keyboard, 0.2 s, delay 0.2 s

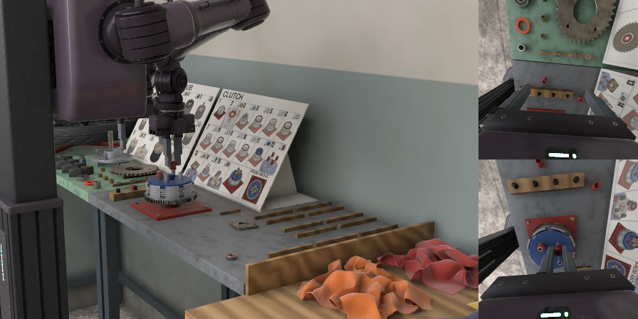R -172 387 1784, 0 100 0, 84 0 55, 16. L -274 374 1970, 0 100 0, 84 0 55, 110. Base. Camera 508, 0 21 98, 100 0 0

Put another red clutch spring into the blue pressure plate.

R> f5 x3
